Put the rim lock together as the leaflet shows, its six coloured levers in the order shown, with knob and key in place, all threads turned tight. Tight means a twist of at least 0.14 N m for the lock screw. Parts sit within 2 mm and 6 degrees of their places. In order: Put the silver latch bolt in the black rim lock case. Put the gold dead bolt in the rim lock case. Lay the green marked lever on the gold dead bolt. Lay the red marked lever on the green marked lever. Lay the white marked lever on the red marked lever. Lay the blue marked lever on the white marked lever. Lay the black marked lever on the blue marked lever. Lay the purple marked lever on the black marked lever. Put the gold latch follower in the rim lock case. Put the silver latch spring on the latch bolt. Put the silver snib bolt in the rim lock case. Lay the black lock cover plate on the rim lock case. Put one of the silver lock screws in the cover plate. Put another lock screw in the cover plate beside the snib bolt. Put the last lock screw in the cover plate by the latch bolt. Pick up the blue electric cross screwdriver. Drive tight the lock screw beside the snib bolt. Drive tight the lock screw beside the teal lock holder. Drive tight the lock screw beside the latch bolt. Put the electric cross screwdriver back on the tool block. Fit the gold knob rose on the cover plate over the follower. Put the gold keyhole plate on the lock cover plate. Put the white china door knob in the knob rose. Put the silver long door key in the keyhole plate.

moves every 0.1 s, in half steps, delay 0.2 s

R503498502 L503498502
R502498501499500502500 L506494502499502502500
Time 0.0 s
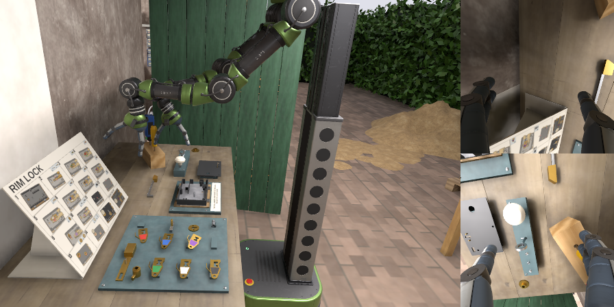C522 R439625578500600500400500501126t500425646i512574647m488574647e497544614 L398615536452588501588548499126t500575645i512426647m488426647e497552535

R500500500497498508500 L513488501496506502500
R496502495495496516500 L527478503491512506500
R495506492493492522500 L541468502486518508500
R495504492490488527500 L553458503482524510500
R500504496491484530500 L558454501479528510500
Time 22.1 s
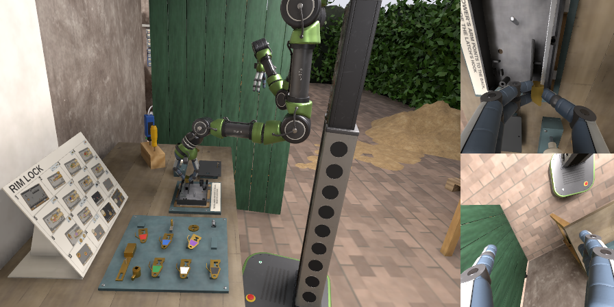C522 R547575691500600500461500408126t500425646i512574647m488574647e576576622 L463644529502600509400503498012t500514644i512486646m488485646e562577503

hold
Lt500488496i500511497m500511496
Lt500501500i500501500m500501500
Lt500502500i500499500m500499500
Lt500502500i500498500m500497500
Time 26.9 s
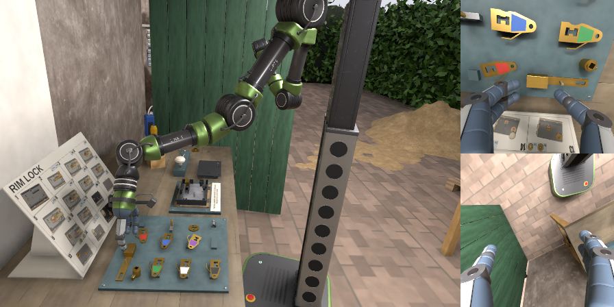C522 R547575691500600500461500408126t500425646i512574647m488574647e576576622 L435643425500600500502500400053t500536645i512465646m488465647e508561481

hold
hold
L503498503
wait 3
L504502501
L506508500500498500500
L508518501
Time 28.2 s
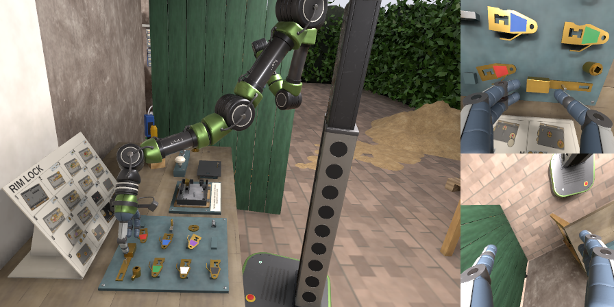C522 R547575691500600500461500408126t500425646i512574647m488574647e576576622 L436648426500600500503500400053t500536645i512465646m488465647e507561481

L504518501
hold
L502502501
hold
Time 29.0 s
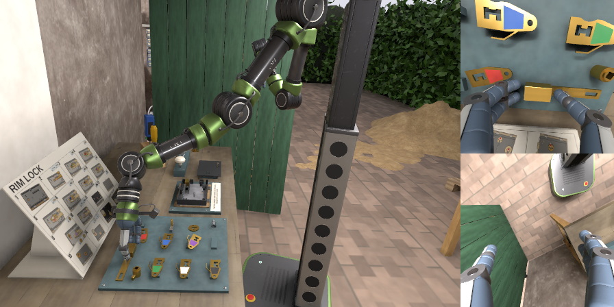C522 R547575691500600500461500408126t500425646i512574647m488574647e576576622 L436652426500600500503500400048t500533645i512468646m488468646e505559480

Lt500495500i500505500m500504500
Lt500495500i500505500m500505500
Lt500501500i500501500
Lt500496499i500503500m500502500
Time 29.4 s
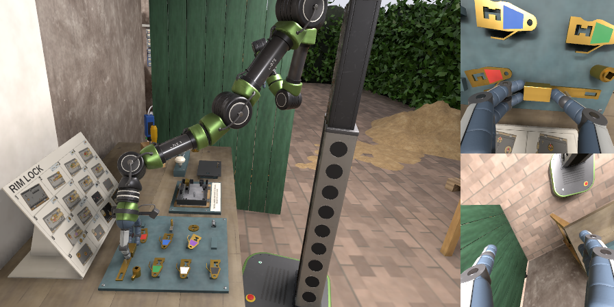C522 R547575691500600500461500408126t500425646i512574647m488574647e576576622 L436652426500600500503500400040t500530646i512472647m488473647e505559480

Lt500488496i500509498m500508498
Lt500479493i500515496m500513496
Lt500478492i500516495m500516495
Li500517495
Lm500516495
hold
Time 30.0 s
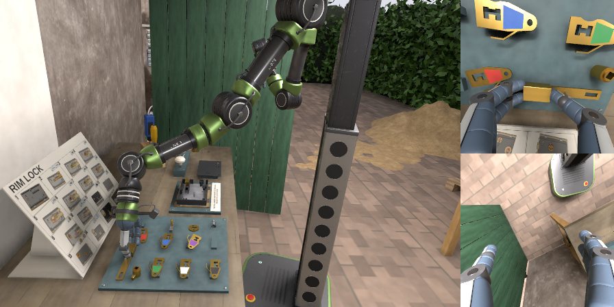C522 R547575691500600500461500408126t500425646i512574647m488574647e576576622 L436652426500600500503500400036t500526644i512473646m488473646e505559479

hold
L502488501
L502480501
L503464503
L504452508
L511448524
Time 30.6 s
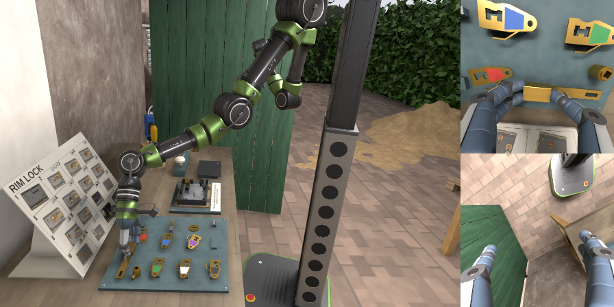C522 R546575691500600500461500408126t500425646i512574647m488574647e576576622 L436649425500600500503500400036t500526644i512473646m488473646e507560480

L517454545
L529470574
L536482597
L542490612
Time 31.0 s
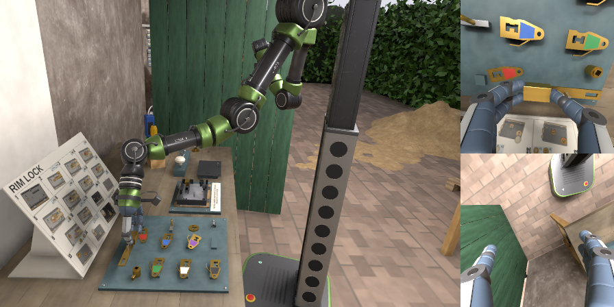C522 R547575691500600500461500408126t500425646i512574647m488574647e576576622 L439642432500600500503500400036t500526644i512473646m488473646e514566486

L544492619
L544494621
L544496621
L544496621
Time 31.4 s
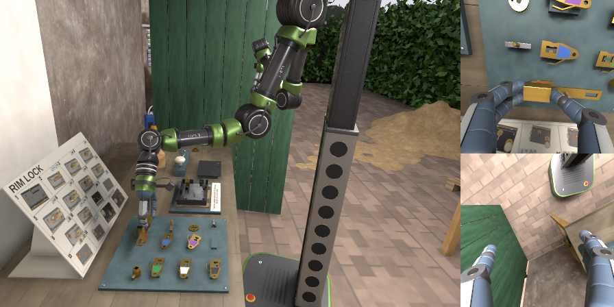C522 R547575691500600500461500408126t500425646i512574647m488574647e576576622 L446641452500600500503500400036t500526644i512473646m488473646e527572496

L544496621503500499500
L544496621
L544496619
L544496619
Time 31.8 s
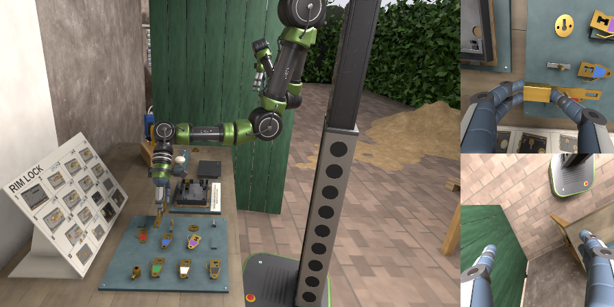C522 R547575691500600500461500408126t500425646i512574647m488574647e576576622 L453640473500600500503500400036t500526644i512473646m488473646e537575503

L544496619
L542496620
L542496620
L542496620
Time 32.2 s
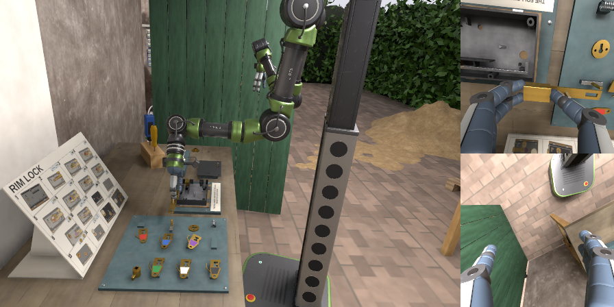C522 R547575691500600500461500408126t500425646i512574647m488574647e576576622 L460640493500600500503500400036t500526644i512473646m488473646e546577506

L542496618
L544496619
L541498616
L537502602t500480494m500517495
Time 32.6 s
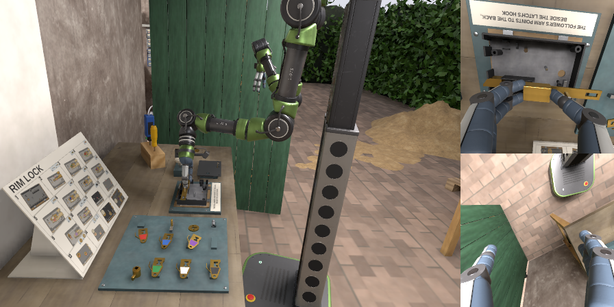C522 R547575691500600500461500408126t500425646i512574647m488574647e576576622 L467639514500600500503500400036t500526644i512473646m488473646e549577507

L528510582
L519514554
L509514530
hold
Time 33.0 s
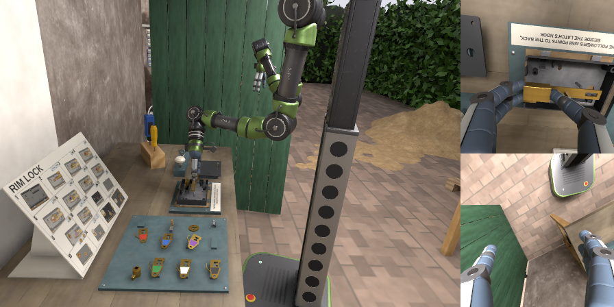C522 R547575691500600500461500408126t500425646i512574647m488574647e576576622 L473641530500600500503500400036t500526645i512473646m488473646e549577508

hold
hold
hold
hold
hold
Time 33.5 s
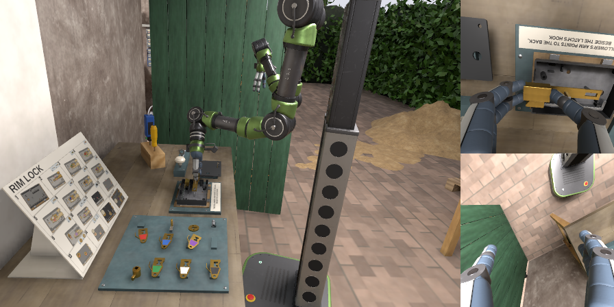C522 R547575691500600500461500408126t500425646i512574647m488574647e576576622 L473642531500600501503501400036t500527645i512473646m488473646e548577508

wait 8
L501500496
hold
hold
L503498499
hold
hold
L502500501
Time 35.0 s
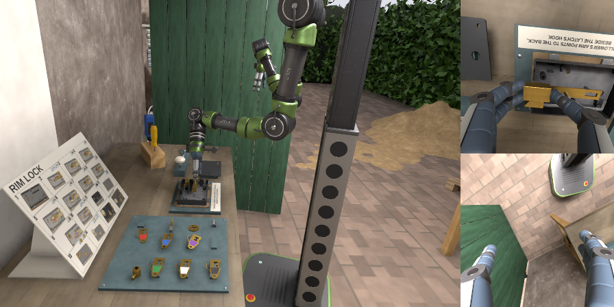C522 R547575691500600500461500408126t500425646i512574647m488574647e576576622 L473642531500600501503501400036t500527645i512473646m488473646e548577508

L502502501502500501500
L503506499t500481494i500518494
L503508499
L503508499
L503506499
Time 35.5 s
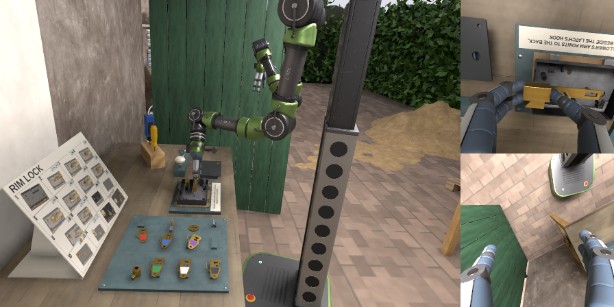C522 R547575691500600500461500408126t500425646i512574647m488574647e576576622 L473643531500600501503501400036t500527645i512473646m488473646e549577508

hold
hold
hold
hold
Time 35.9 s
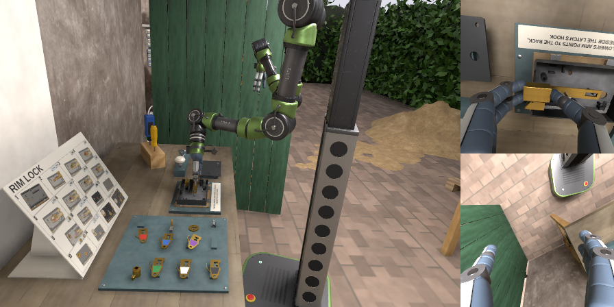C522 R547575691500600500461500408126t500425646i512574647m488574647e576576622 L473644531500600501503501400036t500527645i512474646m488473646e548577508

L503498499
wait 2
L503502499
L503506499
L503512499
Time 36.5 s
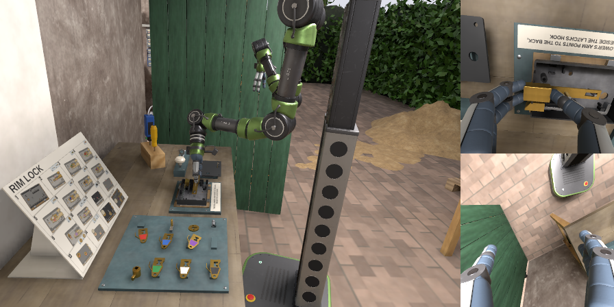C522 R547575691500600500461500408126t500425646i512574647m488574647e576576622 L473645531500600501503501400036t500527645i512474646m488474646e548577508

L503516499
L503516499
L502514501
L502508501
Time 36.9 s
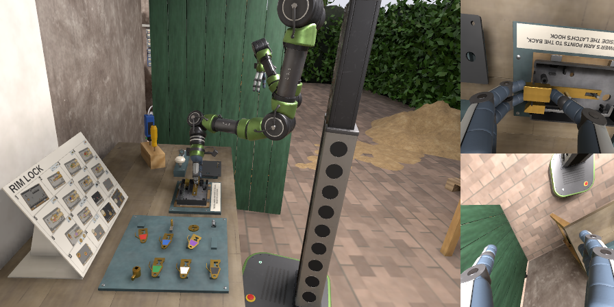C522 R547575691500600500461500408126t500425646i512574647m488574647e576576622 L473647531500600501503501400036t500527645i512474646m488474646e548577508

L502504501
hold
hold
hold
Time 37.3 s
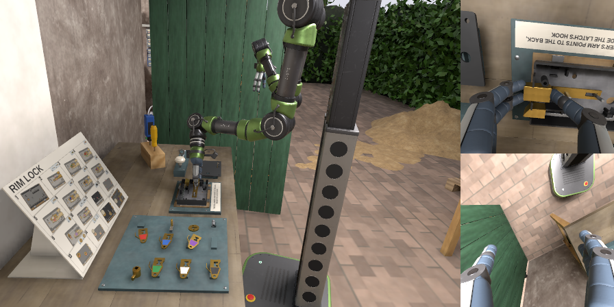C522 R547575691500600500461500408126t500425646i512574647m488574647e576576622 L473649531500600501503501400036t500527645i512474646m488474646e548577509

L502498501t500485496i500513496m500513496
Lt500495499i500504499m500504499
Lt500501500i500499500m500499500
Lt500502500i500498500m500498500
Lm500498500
Li500499500
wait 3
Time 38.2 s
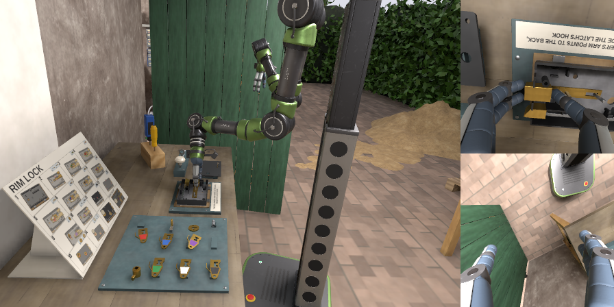C522 R547575691500600500461500408126t500425646i512574647m488574647e576576622 L473649531500600501503501400041t500530645i512472646m488471646e548577509

Lt500499499
hold
hold
hold
Lt500498500
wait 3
L503492499
L503482499
L501464496
L503448490501502498500
L504432474t500500501
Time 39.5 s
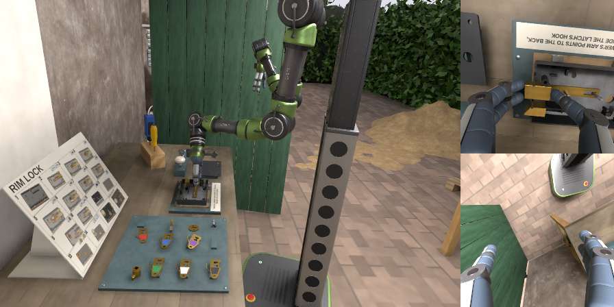C522 R547575691500600500461500408126t500425646i512574647m488574647e576576622 L473646531500600501503501400040t500529645i512472646m488471646e548577508

L506424456500504500500t500502501i500499500m500499500
L506420435500506500500
L508418421500508500500
L509418413500510500500t500501500
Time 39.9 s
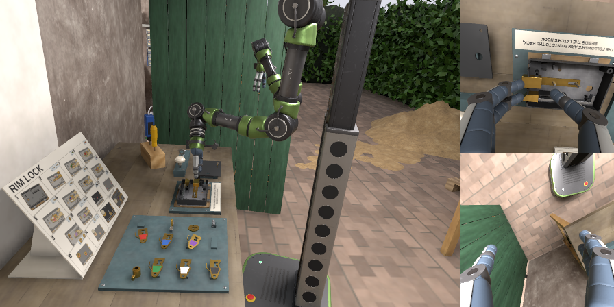C522 R547575691500600500461500408126t500425646i512574647m488574647e576576622 L474634525501600502501502400042t500530645i512471646m488471646e552577506

L510416409497510501500
L510416409497508501500
L510416409497508501500
L510416409498508499500
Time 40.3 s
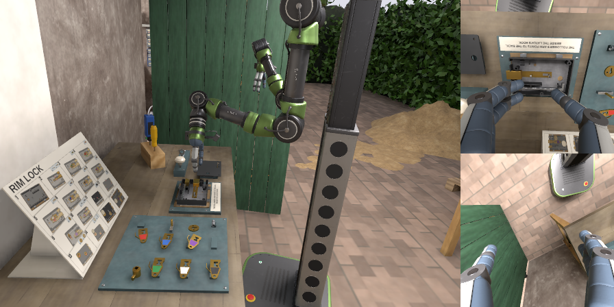C522 R547575691500600500461500408126t500425646i512574647m488574647e576576622 L475619510500600502495502400043t500531645i512471646m488470646e558577504

L510418409498510499500
L510418409498510499500
L510416409497508501500
L508416408497508501500
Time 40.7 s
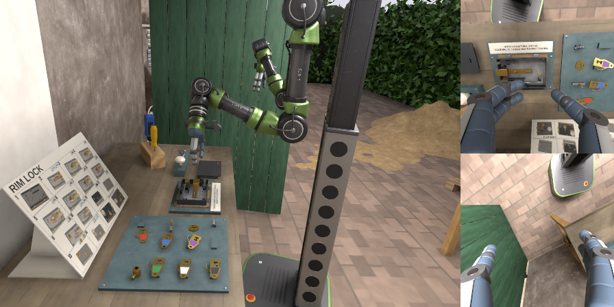C522 R547575691500600500461500408126t500425646i512574647m488574647e576576622 L476605494501600502490502401043t500531645i512471646m488470646e559577505

L510416409497508501500
L508416408498510499500
L510416409498510499500
L509420413498508499500
